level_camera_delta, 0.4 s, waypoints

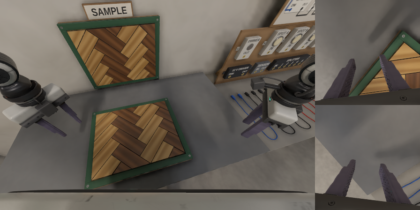R 345 395 203, 0 100 0, 50 0 86, 54. L -339 396 208, 1 100 1, 50 -1 87, 55. Base. Head 0 52. Camera 498, 0 78 62, 100 0 0

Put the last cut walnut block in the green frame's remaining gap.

R500500500500500500500 L494499498499500501500 B500500500 E500500
